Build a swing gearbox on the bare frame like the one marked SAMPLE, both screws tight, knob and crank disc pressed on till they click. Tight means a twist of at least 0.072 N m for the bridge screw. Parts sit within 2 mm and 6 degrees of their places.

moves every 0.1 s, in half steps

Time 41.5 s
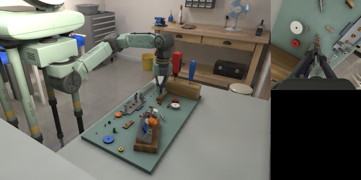C528 R534615464500600500400500493005e472571527

hold
hold
hold
R500484500
R500464500
R500440500e499470487
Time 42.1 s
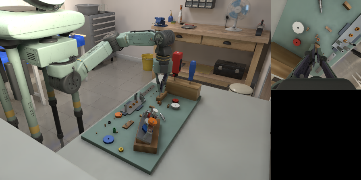C528 R534610464500600500400500493004e472570526

R495428498e497462486
R468442485e487468495
R439468473e478478505
R421494465e473488513
R416512463e474494515
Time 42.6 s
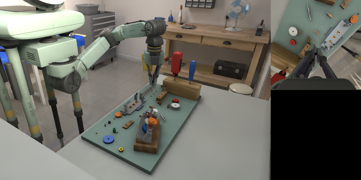C528 R521600458501600500400501493004e467563526

R416524463e476500514
R418526464e479502513
R427528469e485502511
R442530474e490504508
R463528483e496508506
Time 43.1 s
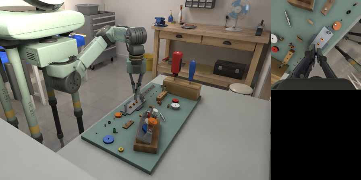C528 R503607450501600500400501493004e462563529

R481522491e500508504
R492514497e501506502
R497508499e501504502
Re502502499
hold
hold
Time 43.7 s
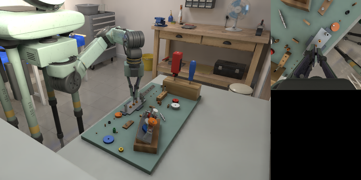C528 R501610449500600500400500493004e462564530

R503502501
R502504499
R500506500
R498508501
R500512500
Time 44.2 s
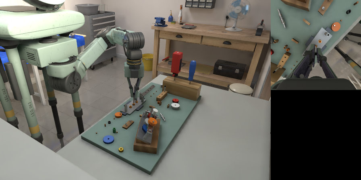C528 R501611450500600500400500493004e462565530

R500514500
R500514500
R500510500
R500506500
R500504500
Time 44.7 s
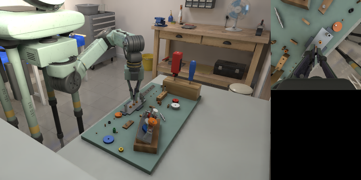C528 R501614449500600500400500493004e463566530

hold
hold
hold
R500500500500500500510
R500500500500500500508
hold
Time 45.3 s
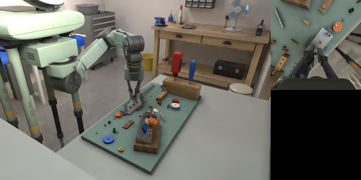C528 R501614450500600500400500493013e463566530

hold
hold
hold
hold
hold
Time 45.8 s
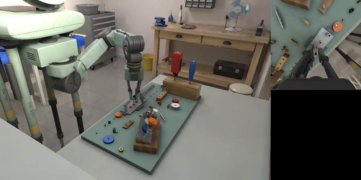C528 R501614450500600500400500493014e463566530

R500480500e496486495
R503460501e493478494
R517444510e495480493
R536442524500500500503e500488494
R561464542e504500498
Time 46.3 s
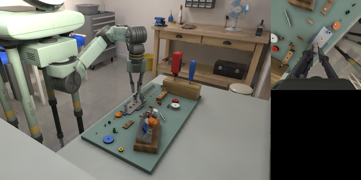C528 R505604452500600500400500493014e462563529

R580490553e512516502
R590508560e515520500
R592510560e518518497
R593508563e521516493
R590508560e524514490
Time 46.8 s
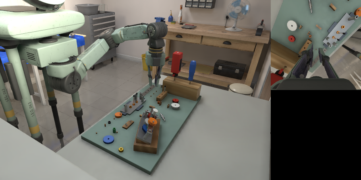C528 R528603467499600499400499493017e466567529

R581512555e524514490
R564516545e522512491
R539522527
R520526511
R508520503
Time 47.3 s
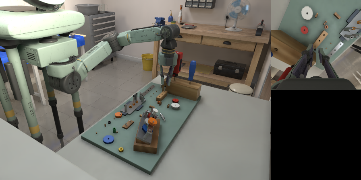C528 R542608477500600500400500493017e471571527

hold
R498504501
hold
hold
hold
R502504499
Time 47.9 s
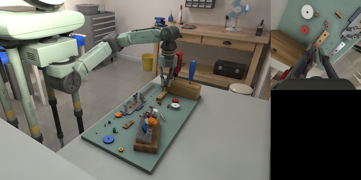C528 R542609477500600500400500493017e471571527

R502510499
R502518499
R500524500
R500520500
R499514498
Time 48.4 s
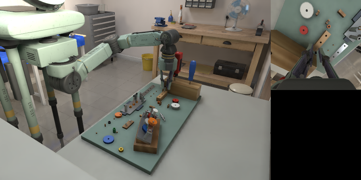C528 R542614477500600500400500493017e471574528

R502508499
hold
R500502500
R500500500500500500483
R500500500
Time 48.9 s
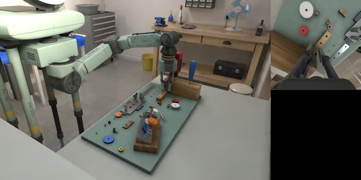C528 R542615477500600500400500493016e471575528

hold
hold
hold
hold
hold
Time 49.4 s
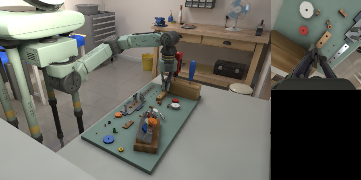C528 R542615477500600500400500493005e471575528

hold
R500480500e498486496
R500456500e500470489
R497428499e500462485
R493418494e501458482
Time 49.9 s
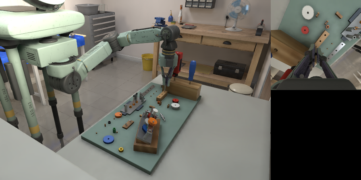C528 R542606477500600500400500493005e471570527

R466434475e492464490
R438458454e482472499
R420480442e476480505
R416492437e479484507
R412498434e484484502
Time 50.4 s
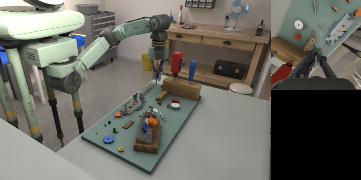C528 R527596465501600501400501493005e466562526

R412498434e494496502
R412498434e499498498
R413502436e508502494
R414512438
R425526444
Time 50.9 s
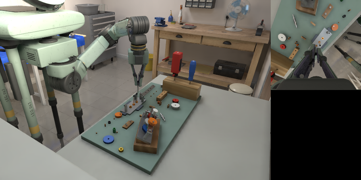C528 R504596448501600501400501493005e466561526

R452548463
R481564484e508522508
R497558497e503524512
R500538500e501516508
R500520500e500510504
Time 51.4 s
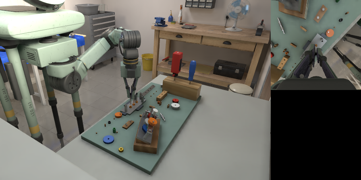C528 R498609443500600500400500493005e468565527

R501508502
hold
R500500500
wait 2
R500502500
R498504501
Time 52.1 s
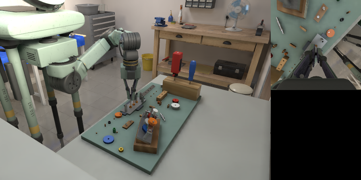C528 R498610443500600500400500493005e467566527

R498506501
R500508500
R500512500
R499514498
R499512498
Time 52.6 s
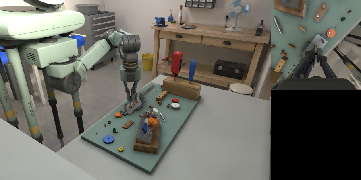C528 R497613443500600500400500493005e468567527

R500510500
R501508502
R500506500
hold
R500500500
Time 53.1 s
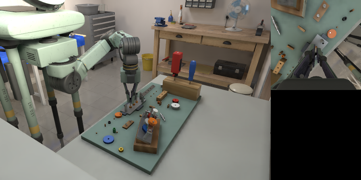C528 R497614443500600500400500493005e468568528

hold
hold
R500500500500500500510
R500500500500500500508
hold
hold
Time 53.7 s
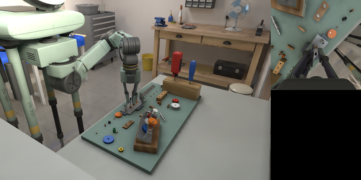C528 R498614443500600500400500493014e468568528

hold
hold
hold
hold
R500482500500504500500
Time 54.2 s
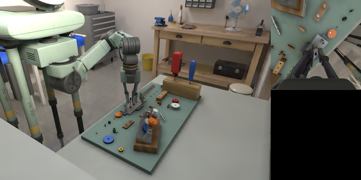C528 R497614443500600500400500493014e468568528

R500460500500506500500e496482495
R500436500500508500500e495472489
R496428495500508500509e500470485
R478460472500510500500e511476480
R458504450501510502500e522482476
